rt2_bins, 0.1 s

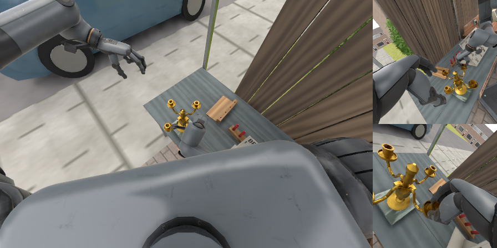R 352 -113 207, 3 4 -100, 79 -62 0, 20, tips 17 28 123, 25 65 124, 6 64 125, -13 42 57. L 553 129 447, -26 -19 -95, 0 98 -20, 67, tips 17 -5 124, 27 -88 125, 6 -88 125, -13 -41 67. Base. Head -11 66. Camera 108 -11 835, 40 -8 -91, -19 -98 0

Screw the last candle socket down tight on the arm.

0 128 128 129 129 129 123 241 128 128 128 128 128 128 128 128 128 128 128 128 128 128 128 128 128 128 76 128 128 128 128 128 128 128 128 128 128 128 128 128 128 128 128 128
